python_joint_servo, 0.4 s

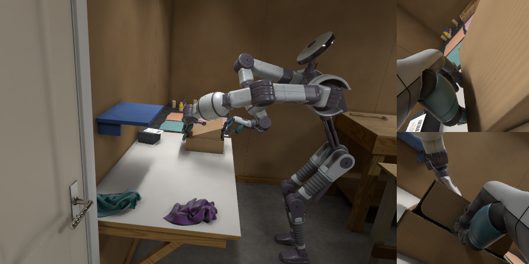R joints 133 -5 -138 126 23 -110 150, 614 93 950, 71 -4 -70, 70 -4 71, 0, tips 18 49 150, 32 60 154, 5 63 154. L joints -58 146 58 71 -16 37 80, 879 107 910, 26 -20 -94, -2 98 -22, 49, tips 21 -23 154, 30 -92 155, 6 -92 155. Torso joints 452. Base. Camera 715 1820 1509, 4 -95 -32, -100 -7 7
right.servo_j([2.318, -0.082, -2.416, 2.194, 0.403, -1.923, 2.623])
right.gripper.move(0.000)
right.move_thumb(0.018, 0.049, 0.150)
right.move_index(0.032, 0.060, 0.154)
right.move_middle(0.005, 0.063, 0.154)
left.servo_j([-1.012, 2.551, 1.005, 1.242, -0.275, 0.650, 1.397])
left.gripper.move(0.049)
left.move_thumb(0.021, -0.023, 0.154)
left.move_index(0.030, -0.092, 0.155)
left.move_middle(0.006, -0.092, 0.155)
torso.move(0.452)
base.move(0.000, 0.000, 0.000)

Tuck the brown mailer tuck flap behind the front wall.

right.servo_j([2.279, -0.033, -2.390, 2.193, 0.343, -1.929, 2.569])
right.move_thumb(0.019, 0.049, 0.151)
right.move_index(0.033, 0.064, 0.155)
right.move_middle(0.005, 0.065, 0.155)
left.servo_j([-1.009, 2.545, 1.007, 1.252, -0.275, 0.640, 1.397])
left.gripper.move(0.048)
left.move_thumb(0.025, -0.024, 0.153)
left.move_index(0.031, -0.092, 0.155)
left.move_middle(0.006, -0.091, 0.154)
torso.move(0.450)
